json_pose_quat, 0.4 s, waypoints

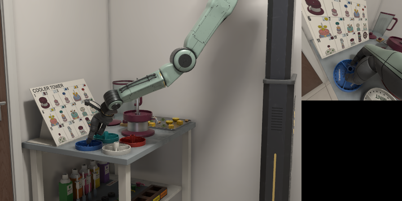R 698 183 42, 38 18 -91, 42 -91 0, 22, tips 20 28 149, 20 85 150, 8 52 89, -13 48 80. Camera -238 1842 548, 35 -92 -17, -93 -36 -1
{"arm": {"position": [0.698, 0.183, 0.042], "rotation": [0.047, -0.953, -0.212, -0.211], "gripper": 0.022, "thumb": [0.020, 0.028, 0.149], "index": [0.020, 0.085, 0.150], "middle": [0.008, 0.052, 0.089], "ring": [-0.013, 0.048, 0.080]}}

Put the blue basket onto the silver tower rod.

{"arm": {"position": [0.697, 0.183, 0.040], "middle": [0.008, 0.053, 0.089]}}
